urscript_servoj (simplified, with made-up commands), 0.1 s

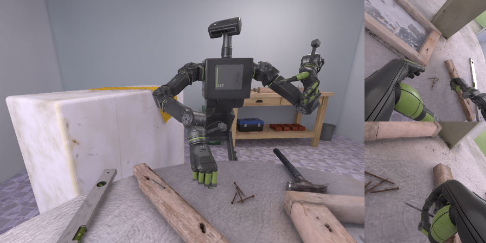R joints 63 33 -74 65 -126 47 -154, 650 -207 48, 0 0 -100, 98 20 0, 0, tips 18 39 105, 20 52 107, 7 45 64, -10 42 58, -22 41 52. L joints 35 41 -8 127 66 -85 101, 462 145 335, 13 -91 -40, -85 -31 42, 96, tips 15 12 123, 21 -106 124, 4 -106 125, -13 -107 122, -28 -104 102. Torso joints 417. Camera 1111 -287 395, -96 1 -27, 1 100 -2
right: servoj([1.1038, 0.5680, -1.2885, 1.1308, -2.2064, 0.8197, -2.6875])
right: rq_move(255)
right: set_thumb([0.018, 0.039, 0.105])
right: set_index([0.020, 0.052, 0.107])
right: set_middle([0.007, 0.045, 0.064])
right: set_ring([-0.010, 0.042, 0.058])
right: set_little([-0.022, 0.041, 0.052])
left: servoj([0.6029, 0.7069, -0.1367, 2.2208, 1.1456, -1.4896, 1.7647])
left: rq_move(0)
left: set_thumb([0.015, 0.012, 0.123])
left: set_index([0.021, -0.106, 0.124])
left: set_middle([0.004, -0.106, 0.125])
left: set_ring([-0.013, -0.107, 0.122])
left: set_little([-0.028, -0.104, 0.102])
set_torso([0.417])

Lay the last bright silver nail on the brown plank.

right: servoj([1.1066, 0.5695, -1.2877, 1.1330, -2.2162, 0.8287, -2.6666])
right: set_thumb([0.018, 0.041, 0.104])
right: set_index([0.020, 0.049, 0.105])
right: set_ring([-0.010, 0.041, 0.058])
right: set_little([-0.021, 0.041, 0.053])
